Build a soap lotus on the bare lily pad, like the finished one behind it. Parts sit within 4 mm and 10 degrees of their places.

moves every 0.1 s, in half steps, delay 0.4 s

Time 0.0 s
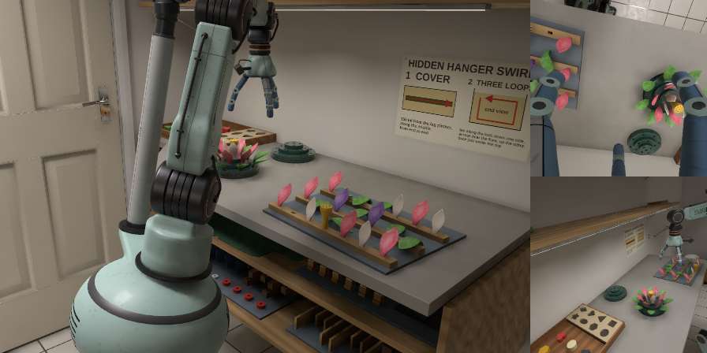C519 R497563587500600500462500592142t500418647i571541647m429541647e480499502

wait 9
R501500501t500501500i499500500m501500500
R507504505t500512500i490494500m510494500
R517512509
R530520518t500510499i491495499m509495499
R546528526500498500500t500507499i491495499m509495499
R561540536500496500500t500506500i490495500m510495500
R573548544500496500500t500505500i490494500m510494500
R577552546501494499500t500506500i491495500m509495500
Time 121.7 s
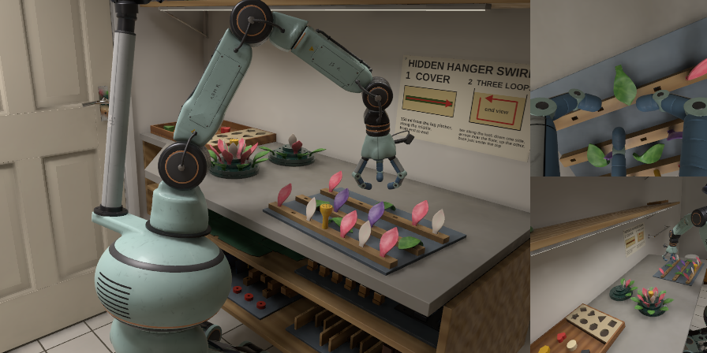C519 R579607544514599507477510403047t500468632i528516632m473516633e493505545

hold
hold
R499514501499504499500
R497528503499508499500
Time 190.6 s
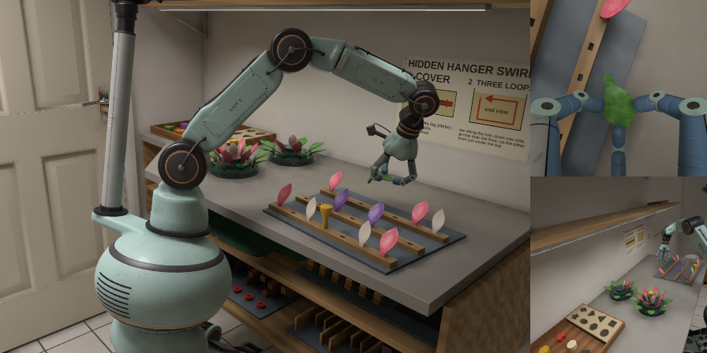C519 R587606562480594529583501555039t500473633i525514633m477513632e516521544

R514472604515440484500
R507470605515442484500
R496470607513442485500
R483470605513446485500
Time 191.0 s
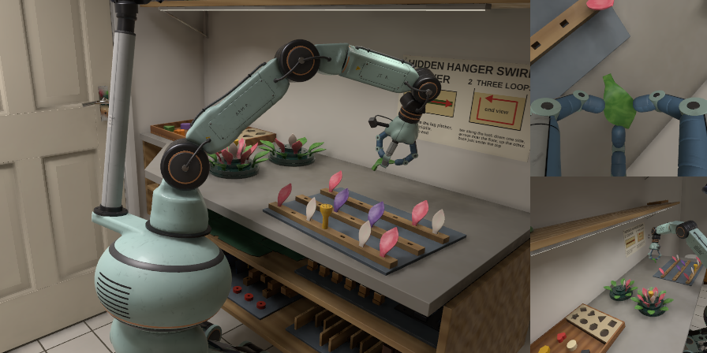C519 R593599585479594527540483590039t500473633i525514633m477513632e522531554

R466470608515448486500i492494495m505499499
R449470604513448488500
R432474598513450488500
R421476589512454489500
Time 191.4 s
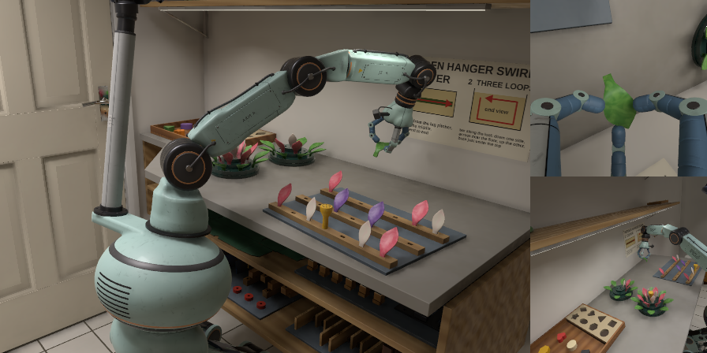C519 R594593606477594527500473596039t500473633i525514633m477513632e526539561

R409480581510458491500
R403486578510460491500
R398490572510464491500
R395496569509468492500
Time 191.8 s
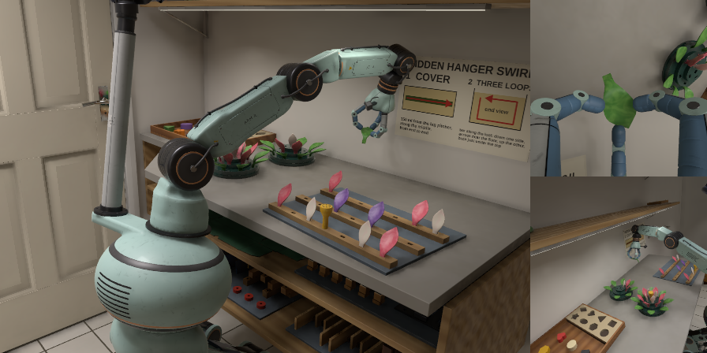C519 R584587628476593527461466585039t500473633i525514633m477513633e522541572

R395502572506472495500
R396508576506474495500
R403516581506478497500
R409522587504480499500
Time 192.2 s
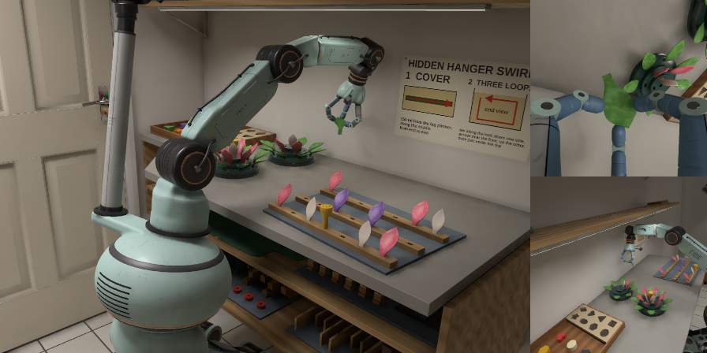C519 R560584648475593526432464564039t500473633i525514633m477513633e505527578

R421532594504484499500
R431536599504490499500
R441542598503494500500
R451548591
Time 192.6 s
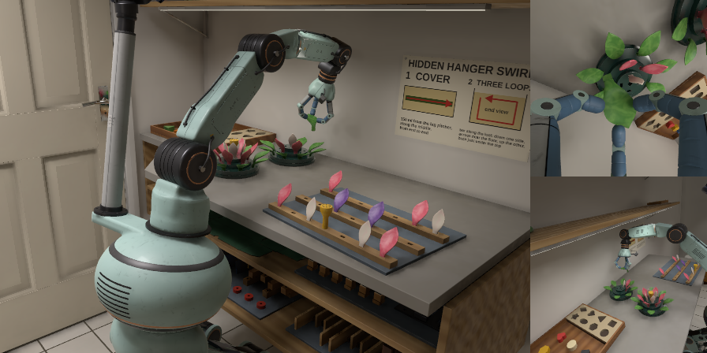C519 R541586663474593525421465550039t500473633i525514633m477513633e498524583

R466548572
R477544551501500501500
R489542529
R495540515
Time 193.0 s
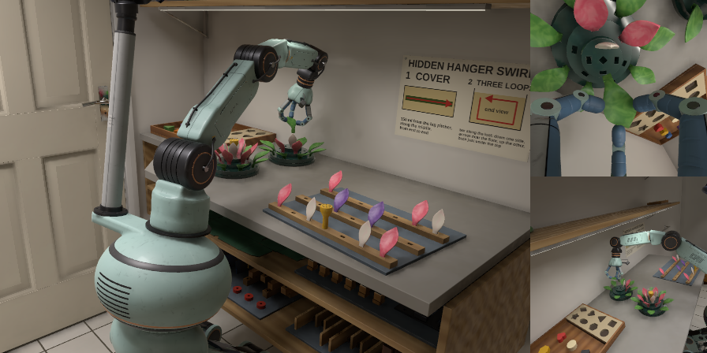C519 R525594684473593524417465542039t500473633i525514633m477513633e494534596

R498528504
R500516500
hold
R500502500
